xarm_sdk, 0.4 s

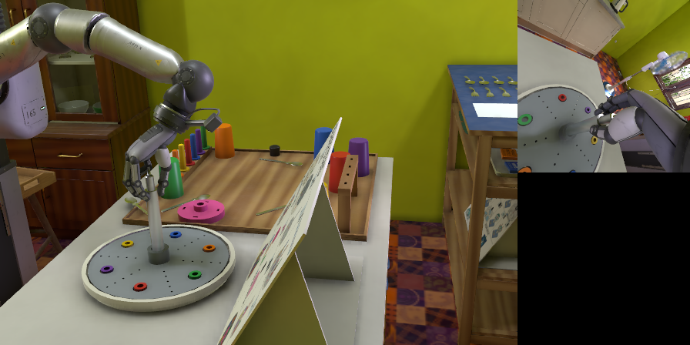R 540 -303 955, 1 -1 -100, -76 -65 0, 15, tips 11 24 104, 20 50 105, 5 53 105, -8 36 47. Base. Camera 944 -1129 1336, -23 90 -37, 97 23 -4
arm.set_servo_cartesian([540.2, -303.1, 955.2, 179.8, -0.9, -49.3])
arm.set_gripper_position(157)
arm.move_thumb(10.5, 24.4, 104.3)
arm.move_index(20.1, 50.2, 104.8)
arm.move_middle(5.2, 53.5, 105.4)
arm.move_ring(-8.3, 36.4, 47.1)
base.move(0.0, 0.0, 0.0)

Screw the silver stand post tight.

arm.set_servo_cartesian([537.7, -302.2, 954.1, 179.9, 0.0, -52.0])
arm.set_gripper_position(4)
arm.move_thumb(13.2, 39.6, 99.5)
arm.move_index(19.2, 47.0, 103.7)
arm.move_middle(5.1, 47.7, 103.3)
arm.move_ring(-8.3, 36.7, 47.1)
base.move(0.0, 0.1, 0.0)
